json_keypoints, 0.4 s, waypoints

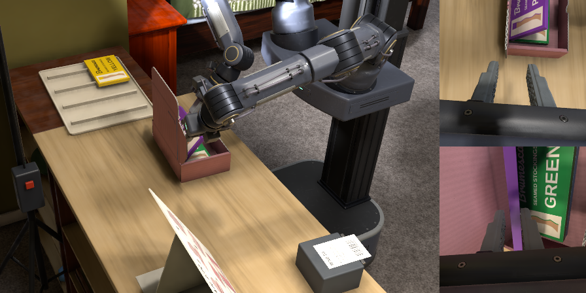R 538 48 836, 60 -5 -80, -79 6 -61, 18. L 626 243 939, -6 -60 -80, -100 9 0, 34. Base. Camera 1226 1353 1870, -41 -68 -61, -87 49 4
{"right": {"points": [465.8, 54.0, 931.5, 553.4, 47.0, 847.6, 523.2, 49.2, 824.5]}, "left": {"points": [632.8, 315.5, 1034.6, 599.2, 245.6, 939.2, 652.8, 240.7, 939.0]}, "base": [0.0, 0.0, 0.000]}

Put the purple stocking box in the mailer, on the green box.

{"right": {"points": [480.6, 51.6, 928.6, 582.3, 44.5, 850.7, 505.3, 50.1, 802.7]}, "left": {"points": [632.8, 315.3, 1034.7, 599.2, 245.5, 939.2, 652.7, 240.6, 939.0]}}
